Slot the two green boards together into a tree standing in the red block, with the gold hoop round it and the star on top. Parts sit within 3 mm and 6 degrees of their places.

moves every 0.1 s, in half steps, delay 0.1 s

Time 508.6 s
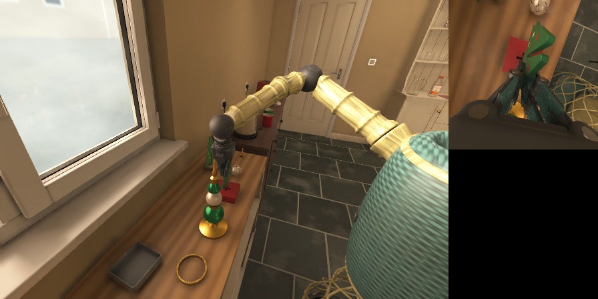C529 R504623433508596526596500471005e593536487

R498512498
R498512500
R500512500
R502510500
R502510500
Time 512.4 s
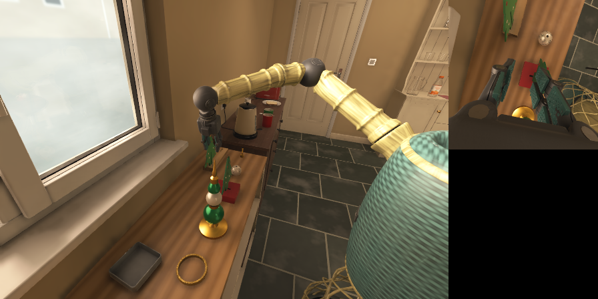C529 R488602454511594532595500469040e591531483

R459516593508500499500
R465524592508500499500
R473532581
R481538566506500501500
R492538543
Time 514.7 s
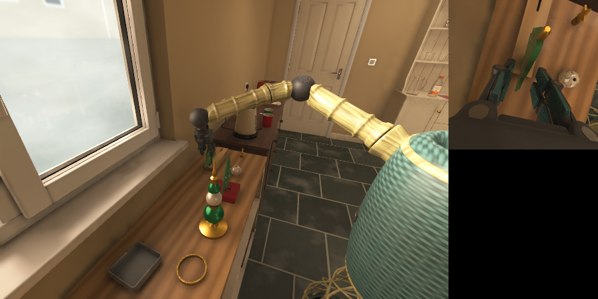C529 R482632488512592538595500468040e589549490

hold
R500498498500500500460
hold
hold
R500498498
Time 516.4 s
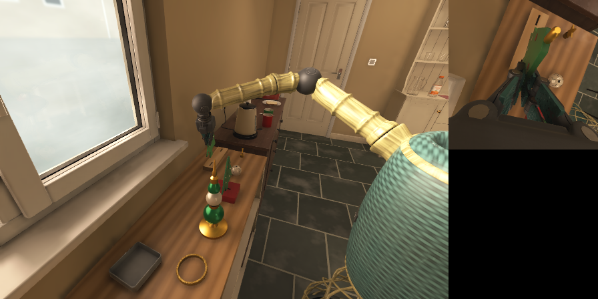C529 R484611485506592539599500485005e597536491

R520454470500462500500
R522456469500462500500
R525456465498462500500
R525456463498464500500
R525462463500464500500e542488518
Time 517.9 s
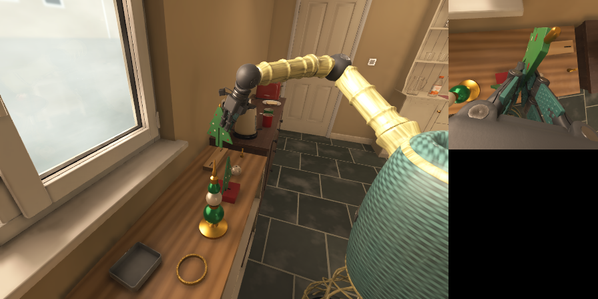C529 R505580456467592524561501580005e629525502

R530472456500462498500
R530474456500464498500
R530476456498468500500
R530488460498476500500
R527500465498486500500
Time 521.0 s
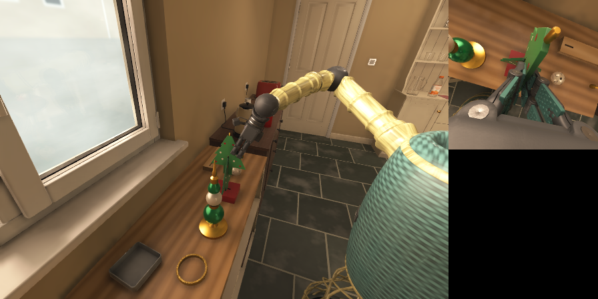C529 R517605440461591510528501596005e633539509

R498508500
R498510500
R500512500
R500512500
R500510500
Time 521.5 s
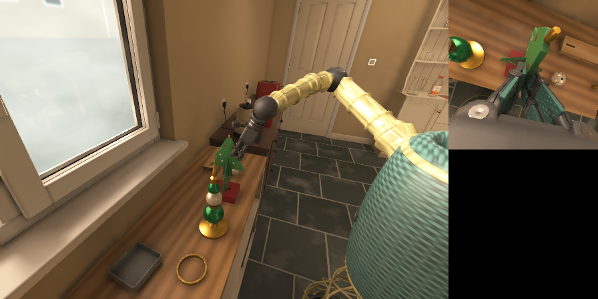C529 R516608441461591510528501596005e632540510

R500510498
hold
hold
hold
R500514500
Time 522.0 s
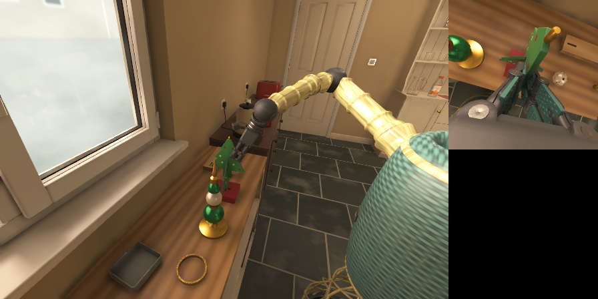C529 R516609441461591510528501596005e632541510

R500532500
R500544500
R500548498
R500548498
R500544498e489526505
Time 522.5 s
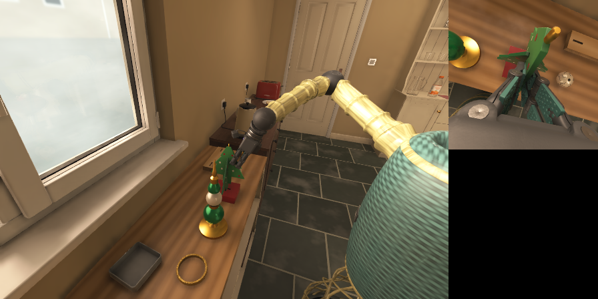C529 R516620440461591510528501596005e629545511

R500536500
R502528500
R502524500
R500524498
R500520500
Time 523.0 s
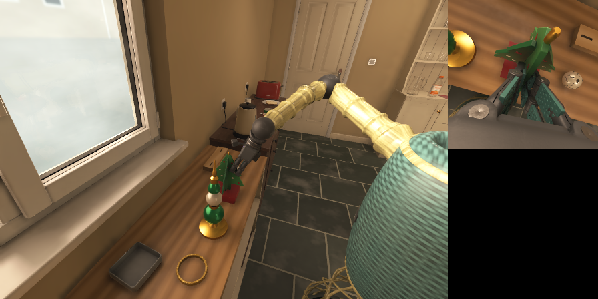C529 R516629441460591510528501596005e628549512

R500514500
hold
R500502498
hold
hold
R500502500500500498524
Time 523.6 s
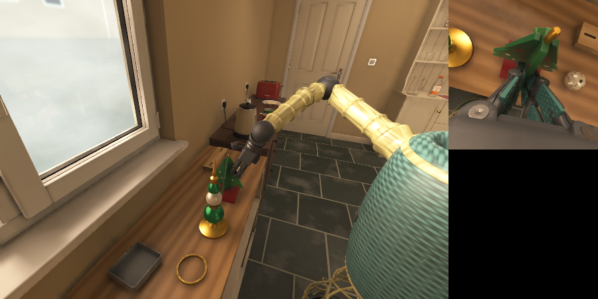C529 R516630441460591511529501596005e627550512

hold
hold
hold
hold
hold
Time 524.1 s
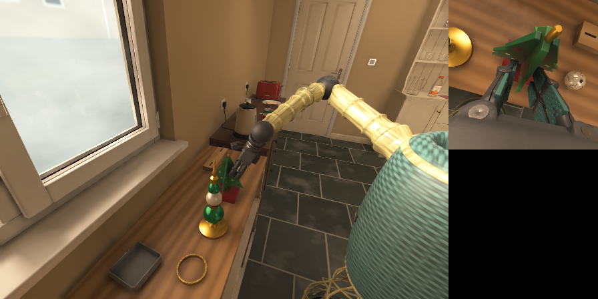C529 R516631441461592511529501596030e627550512

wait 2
R511474495
R521450493
R526438489
R525446483e520478499
R524464461
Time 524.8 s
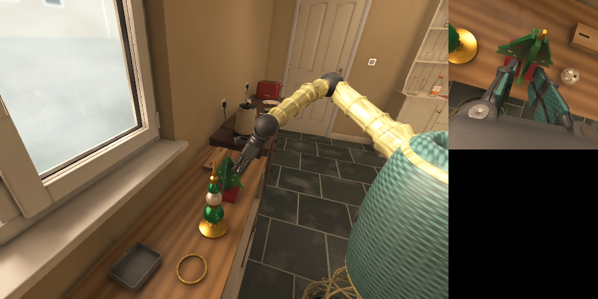C529 R521621439461591511529501596030e632544511

R525482433500498500500
R525498407502496500500
R525510394502496502500
R521518390500496502500e424484463
R521520390500494500500e417490458
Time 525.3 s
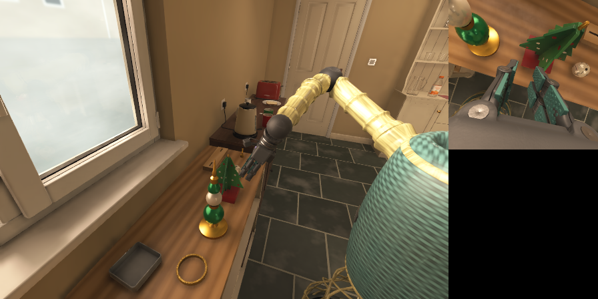C529 R528619417460591511526500596030e619538504

R513524391500494500500e408490449
R503526389500494502540e401492440
R489526389500494502540e395496429
R474528393500494500540e393504425
R457528401500496502540e398512421
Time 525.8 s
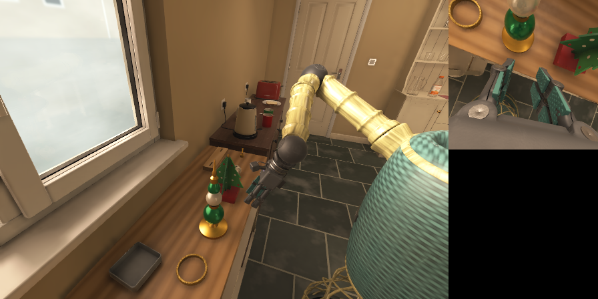C529 R528625388458590509521500598065e592536487

R442528407500496502540e406516422
R429526417500494502500e416520424
R419526426500494502500e425524429
R410526433500494502500e432528434
R408528439501494504500e438532437
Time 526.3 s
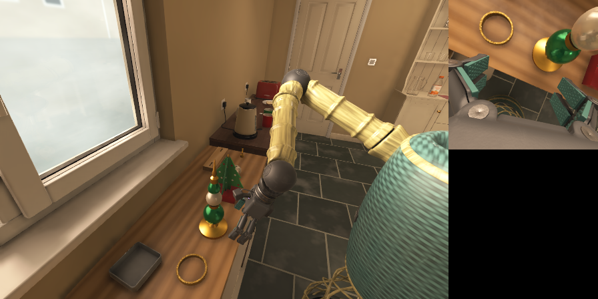C529 R510633365457590508517500598112e569542466

R405532444501494504500
R406538451499494504500
R415544460
R429546472500496502500
R450542485
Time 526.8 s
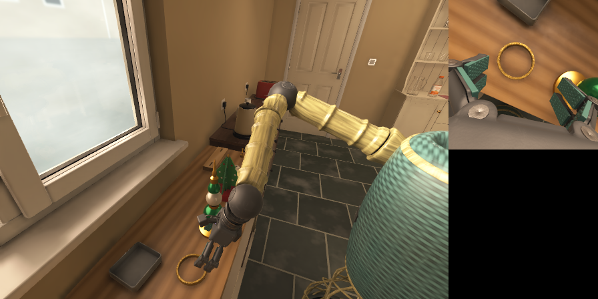C529 R487643351456589506513499599112e555552451

R468532496
R486518502
hold
R500500502500500502500
hold
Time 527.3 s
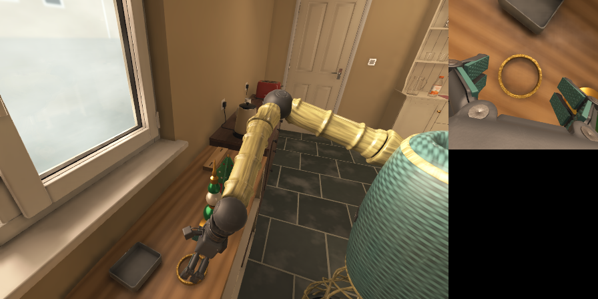C529 R481649349455589506512499599112e554556449

hold
R492516503
R482534501
R478544501
R480542501
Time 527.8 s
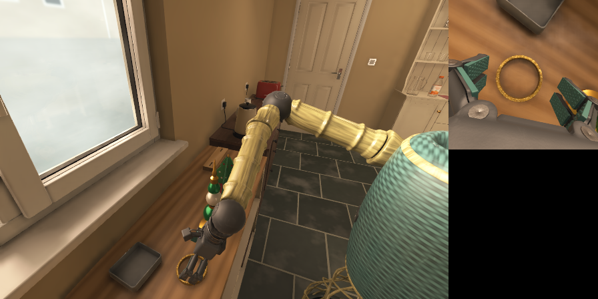C529 R479653350455589506512500599112e552560448

R486532502
R490522503
R494512501
hold
hold
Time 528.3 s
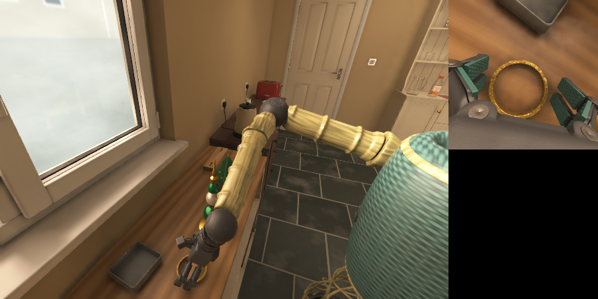C529 R475660350455589506512500599112e551563447

R500498500500500500482
hold
R500500500
hold
hold
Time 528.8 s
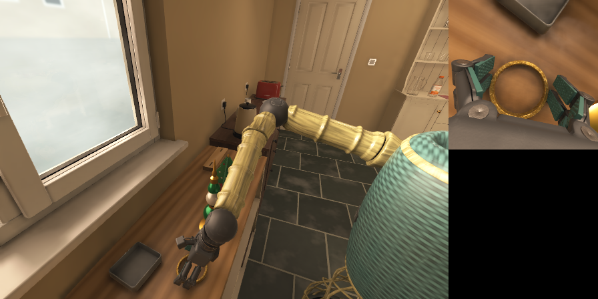C529 R475660350455589506512500599100e551563447

hold
R500474500
R500446500
R500416500
R500400500500502500500
R500392500500504500500
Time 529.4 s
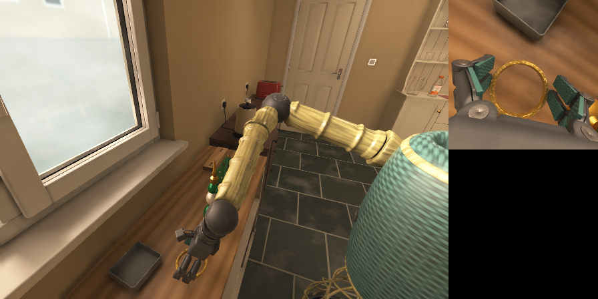C529 R475647350455589506512500599099e554554448

R498390502
R495390507500504500500
R494390515500504500500
R492394525500504500500
R489398535500504500500e529462522
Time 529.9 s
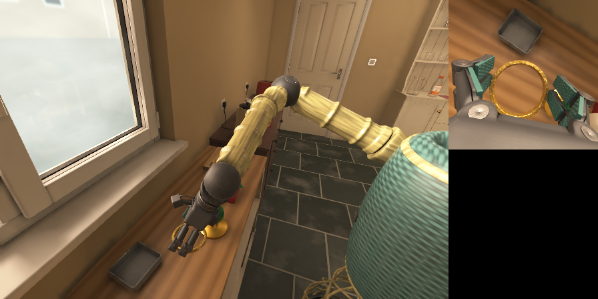C529 R475617353455589507516500599099e561539451

R483406550500504500500
R477416563500504500500
R475432579500504500500
R471450591500504500500
R470470599500504500500
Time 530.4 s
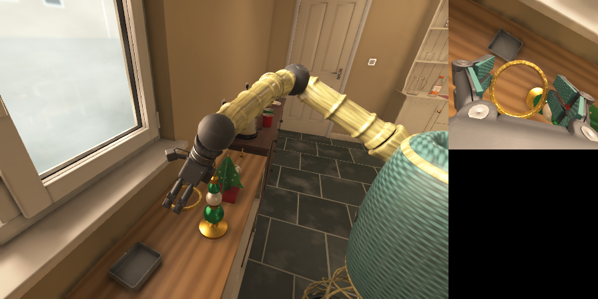C529 R470595369455589509519500598099e570533460

R471482605
R483486607502504500500
R495486608
R510486606500504502500e550508561
R524486604500506500500e556510564
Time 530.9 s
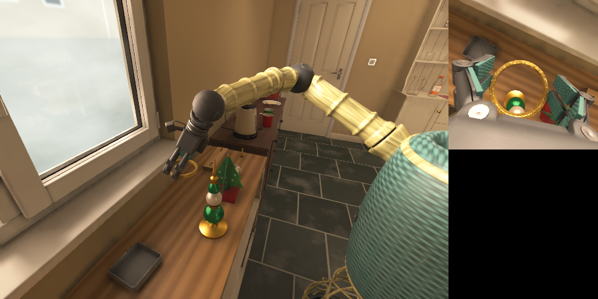C529 R465590398455589510522500598099e581535475

R541486599
R554486592500504500500
R567486584500504500500
R576488579500504498500
R581494574500504498500e585504558
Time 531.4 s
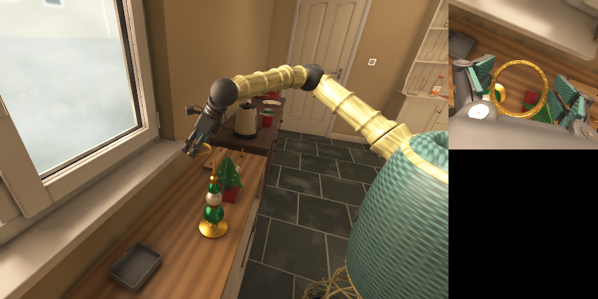C529 R479587423455588512526500597099e601535493

R583502570500504498500e587512556
R581518568500504498500e585518554
R576534561500504498500e580524549
R558552546
R536566529
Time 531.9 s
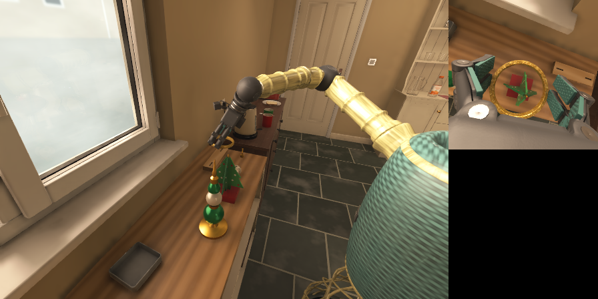C529 R500591441455588514529500596099e623540506

R516558512
R506542503
R502520500
hold
hold
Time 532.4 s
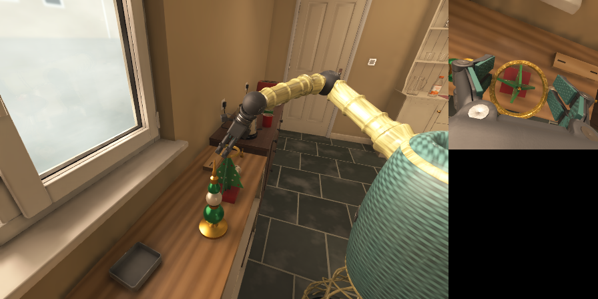C529 R503602444456589514529500596099e624544509

hold
R500526498500502500500
R502554500
R502574500e492538511
R502576500
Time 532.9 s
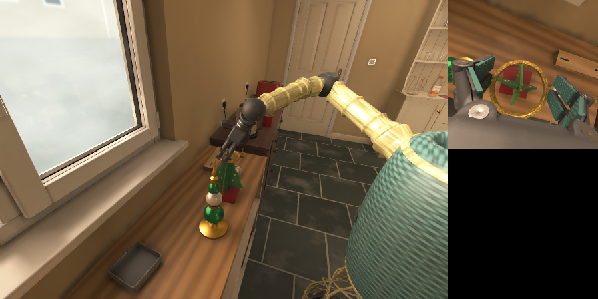C529 R503612444456589514530500595099e623548510

R502568498
R500552498
R500536498
R500524500
hold
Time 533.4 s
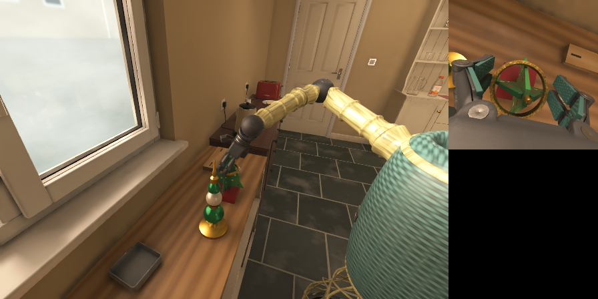C529 R504625444456589514530500595099e621554511

hold
hold
hold
R500500500500500500512
hold
hold
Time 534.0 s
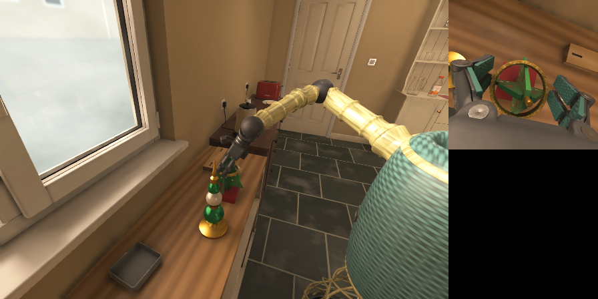C529 R504625444456589514530500595111e621555511

R500500498
hold
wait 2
R511476495
R523450493
R536424489e534466503
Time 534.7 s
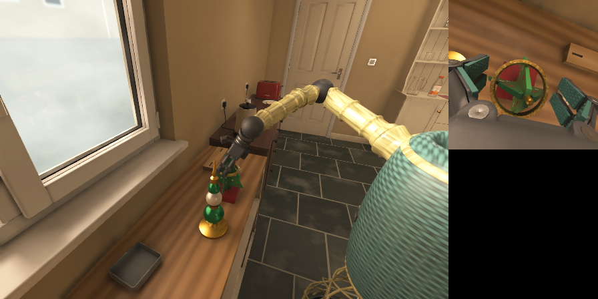C529 R505622444456589514530500595112e623552511

R544414490e544468506
R546422506e553470507
R547440529498498500500
R544466561498496498500
R541492586499494496500
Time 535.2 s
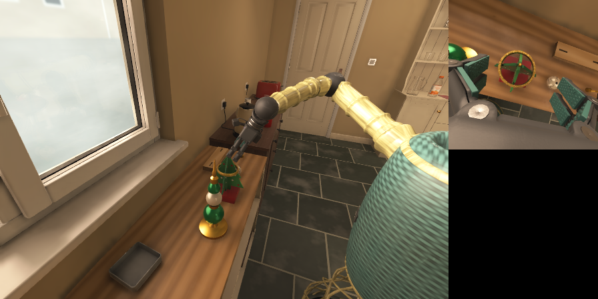C529 R517604447456589513529500596112e640546514

R535512598499494496500
R530524601500494498464e579544525
R524530600500494498500
R522536602500494498500
R521538600500494498500
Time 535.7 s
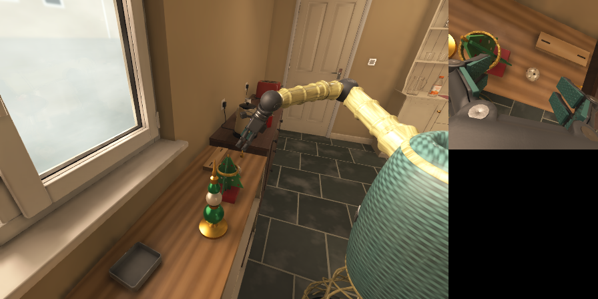C529 R525609473457590510523500597091e660556520

R521538600500494498500
R521540600500494498500e550536507
R519540599500494498500e544536506
R519542599500494498500e538536505
R519542599501494496500
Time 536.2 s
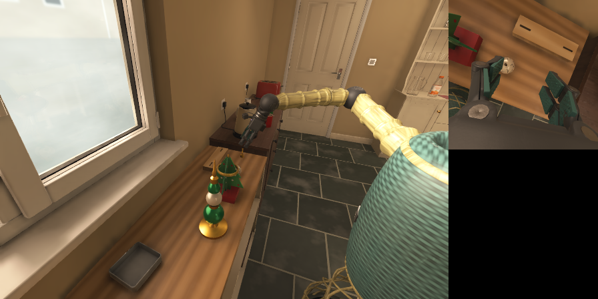C529 R531619501459591507517500599076e673566522

R517544597500494498500
R513546595500494498500
R512546586
R506544572502498498500
R502538547
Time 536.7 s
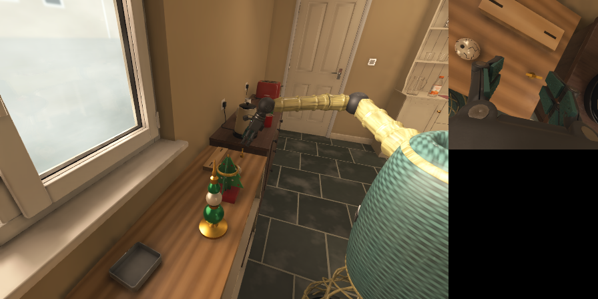C529 R535632526461592504512500599076e678572522

R496528526
R497516510500500500500
hold
hold
hold
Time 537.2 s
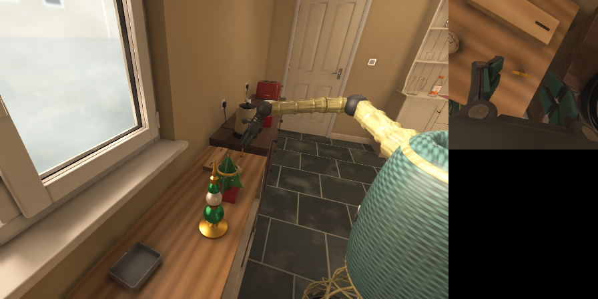C529 R535637532461592504512500599076e677573523

hold
hold
R498498498
hold
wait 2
R494518501
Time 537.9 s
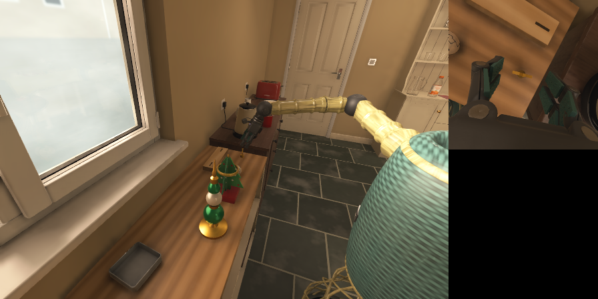C529 R535637531461592505512500599076e677573523

R487538504502498500500e490518503
R481550505
R481550503
R484540500
R488528498
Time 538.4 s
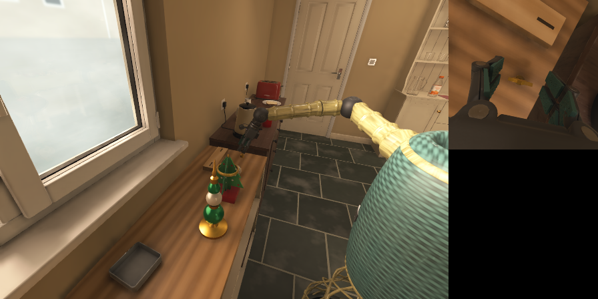C529 R531649532461592505511499599076e672577523

hold
R500502500
R500498500500500500466
hold
hold
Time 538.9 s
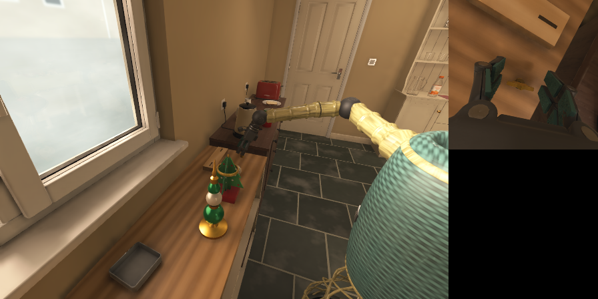C529 R530650533461592505511499599050e671578523

R500500498
hold
hold
R499474494
R496446487
R491422466500502500500
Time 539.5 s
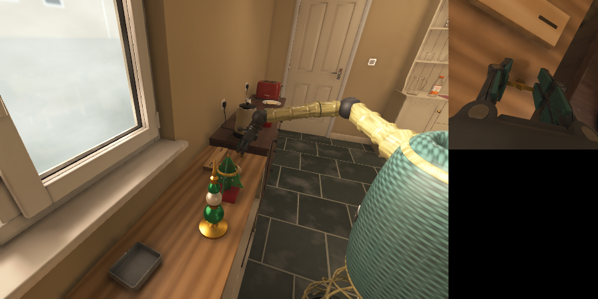C529 R530647532461592505511500599048e671576523

R483416445500504500500
R479416431500504500500e486466496
R478420424500504500500e476472497
R477426418500506500500
R475428416500506500500
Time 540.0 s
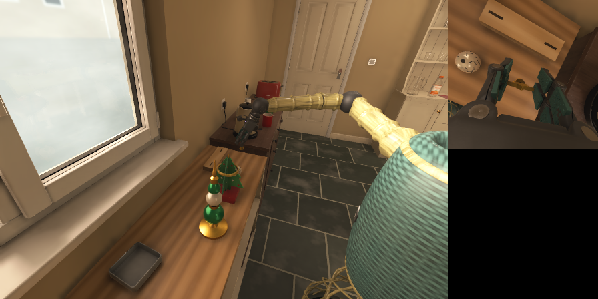C529 R525625516460592506514499599048e667567522

R476432414500504498500
R476432414500504498500
R476434412500506500500
R476434414500506500500
R474432412498504500500e450458483
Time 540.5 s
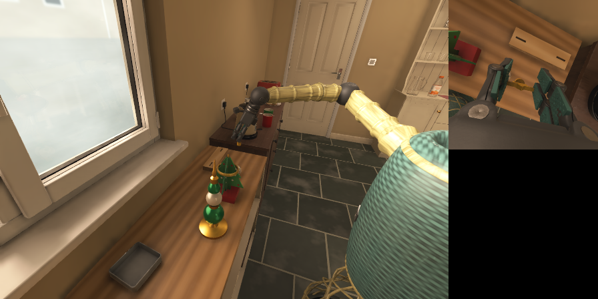C529 R519607493461592509520499598048e656554519

R474434412498504500500e452462483
R476436412500506500500
R476436412
R474440410500504500500
R472444407500506500500
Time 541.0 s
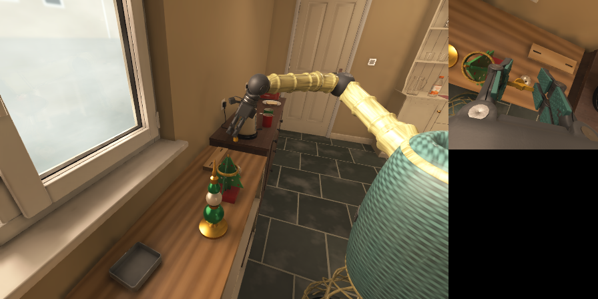C529 R512590469461592510524499597048e642542513

R473456405500506500500e438458467
R474470408500504500500e440468469
R480502427
R485528449
R491542475
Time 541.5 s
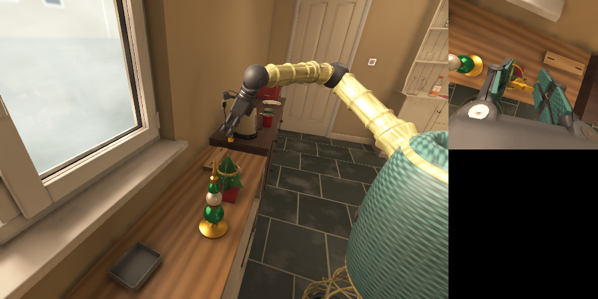C529 R506583446462592512528499596048e627534506

R497538492
R500522498500502500500
hold
R500500498500500500500
hold
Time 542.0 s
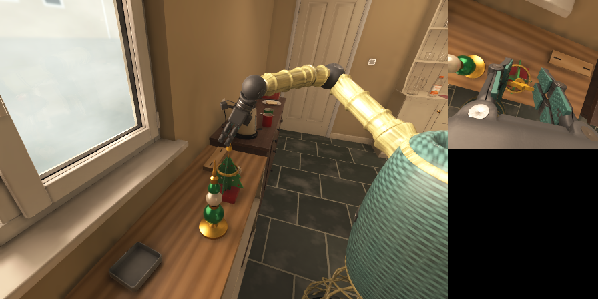C529 R505590444462592512529499596048e626536506

hold
R500504498
R500508498
R498510498
R498510498
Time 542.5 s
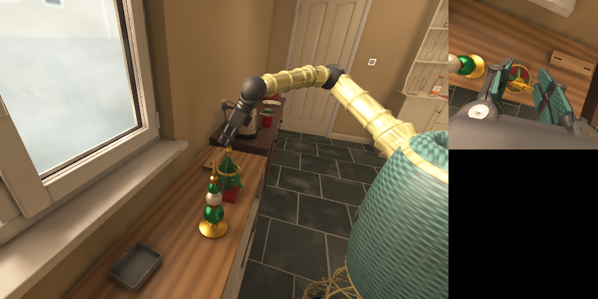C529 R505591444462592512528499596048e626537506

R498512498
R500512498
R500512498
R500510498
R498510500
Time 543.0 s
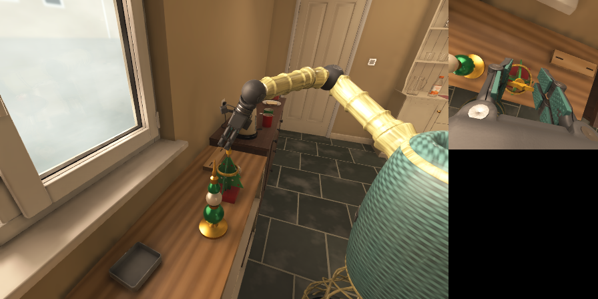C529 R505594444462592512528499596048e625538506

R500512500
R500512500
R500512500
R500510498
R500510498
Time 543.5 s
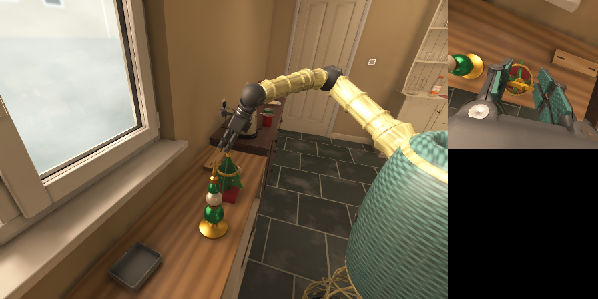C529 R505598444462592512528499596048e625539507

R500510498
hold
R500500500
hold
hold
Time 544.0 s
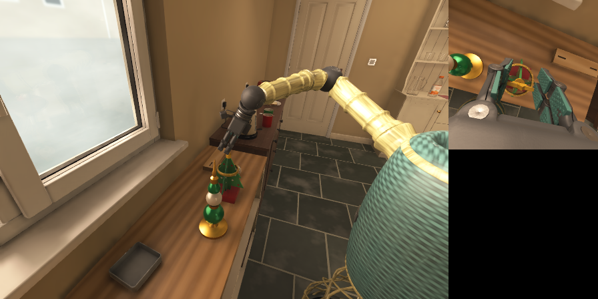C529 R505599444462592512528499596048e624539507

hold
hold
hold
R500500498500500500522
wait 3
R500496500500500500540
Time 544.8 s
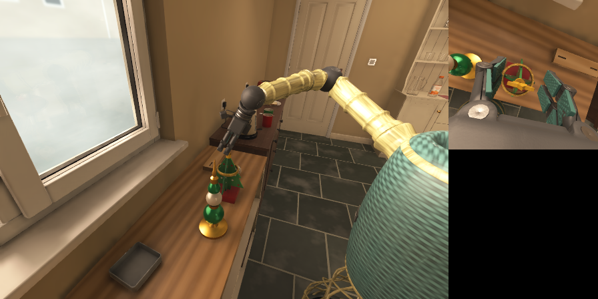C529 R505599444462592512528499596070e624539507

R506480497500500500540
R517456494500500500531
R530432490
R534418489
R532418488
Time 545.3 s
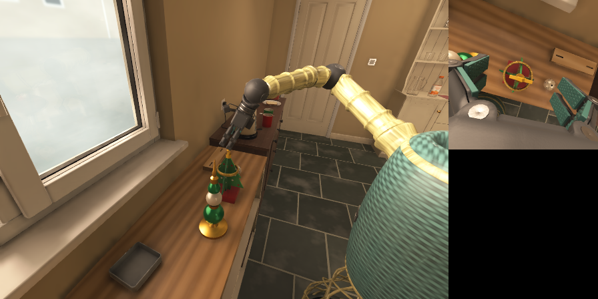C529 R509588442462592512528499596112e630533506

R530426490e525474495
R523444493
R515462496
R506482497
hold
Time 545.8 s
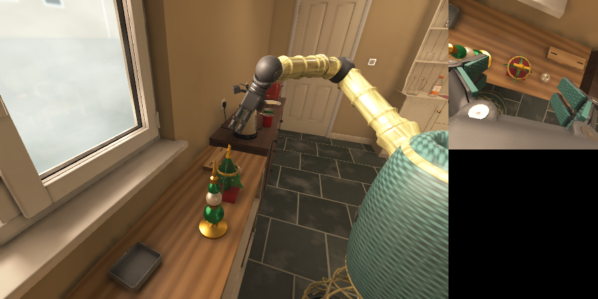C529 R516573440462592512528500596112e634528505

hold
hold
hold
hold
hold
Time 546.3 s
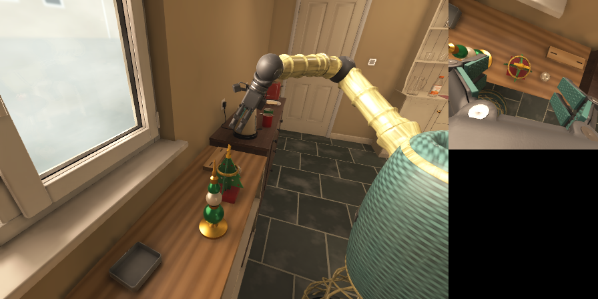C529 R516572440462592512528499596112e634528505

hold
hold
hold
